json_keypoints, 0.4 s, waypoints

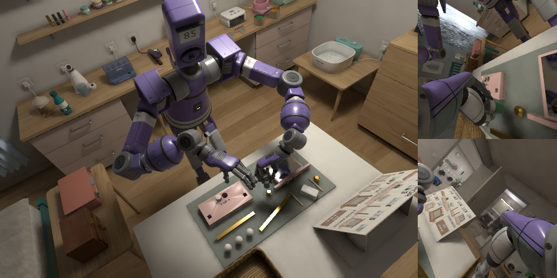R 565 -133 339, 51 7 -86, 76 43 49, 96, tips 15 -12 123, 21 106 124, 4 106 125, -13 107 122. L 529 25 129, 39 -36 -85, 70 71 2, 17, tips 15 -28 124, 24 -62 125, 7 -59 125, -10 -43 55. Base. Camera 935 -371 1087, -60 26 -75, 55 82 -15
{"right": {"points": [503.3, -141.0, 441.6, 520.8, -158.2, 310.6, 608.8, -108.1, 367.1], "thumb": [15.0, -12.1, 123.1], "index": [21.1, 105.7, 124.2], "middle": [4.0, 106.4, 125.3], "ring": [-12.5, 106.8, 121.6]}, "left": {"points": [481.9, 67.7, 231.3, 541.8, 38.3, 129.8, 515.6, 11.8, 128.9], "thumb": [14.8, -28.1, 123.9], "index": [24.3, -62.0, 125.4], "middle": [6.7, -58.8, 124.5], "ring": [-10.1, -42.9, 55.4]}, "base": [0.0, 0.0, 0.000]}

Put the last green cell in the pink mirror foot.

{"right": {"points": [503.3, -141.5, 440.9, 520.8, -158.6, 309.8, 608.8, -108.5, 366.4], "thumb": [14.9, -12.0, 123.1], "index": [21.1, 105.6, 124.3], "middle": [3.9, 106.3, 125.3], "ring": [-12.6, 106.7, 121.6]}, "left": {"points": [453.7, 13.7, 222.8, 496.3, -38.9, 123.1, 476.2, -49.3, 122.6], "thumb": [16.9, -49.4, 116.9], "index": [21.9, -49.8, 121.2], "middle": [6.0, -50.3, 120.5], "ring": [-10.0, -42.7, 55.6]}, "base": [-0.2, 0.1, 0.000]}
